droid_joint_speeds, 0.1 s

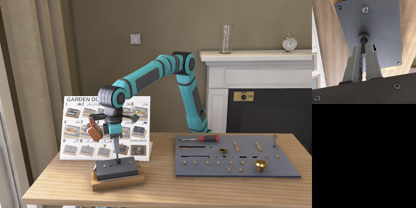R joints 29 20 77 0 83 44, 760 -386 127, -1 1 -100, 95 30 0, 7. Camera 1788 -126 681, -94 -9 -33, -8 100 -3

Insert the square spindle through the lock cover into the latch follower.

[-0.01, -0.01, 0.05, 0.00, -0.05, 0.01, 1.00]
